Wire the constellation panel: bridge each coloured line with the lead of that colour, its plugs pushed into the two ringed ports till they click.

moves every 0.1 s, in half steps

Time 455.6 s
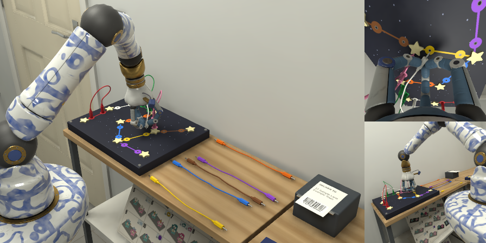C529 R463682569512599500401512498006t500483633i507505633m493505633e449576500

R488500496
R476500492500500503500
R458502489501498506500
R449506485500498507500
R449512485498500506500
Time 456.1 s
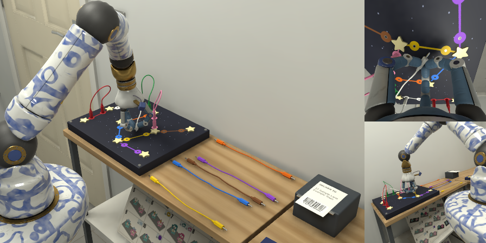C529 R455682566509600501400509497006t500483633i507505633m493505633e448574499

R457516488498500506500
R473516493
R488514496
R497510498
R500506500
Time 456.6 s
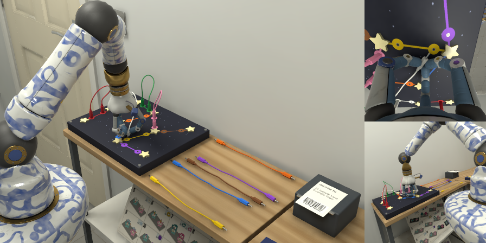C529 R449686565507600500400507497006t500483633i507505633m493505633e447574500

hold
hold
Rt500505498i496496496m505497496
R502502501502500501500t500500499i503501498m497501498
Rt500495500i511505500m489506500
Rt500493500i513507500m486507500
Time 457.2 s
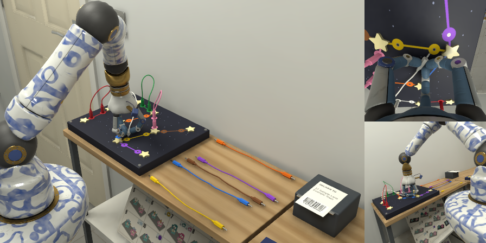C529 R449686565506600501400506497010t500482632i509506631m491506631e447574500

Rt500493501i512506501
R500496500t500497500
R500484500i503501500
R500474500
R500470500
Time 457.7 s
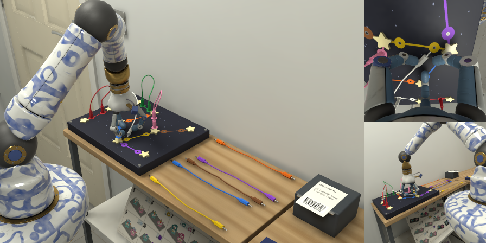C529 R449684565506600501400506497031t500476632i521512632m479512632e446573499

R500472500
R500482500
hold
R500498500
hold
Rt500497500i502502500m498501500
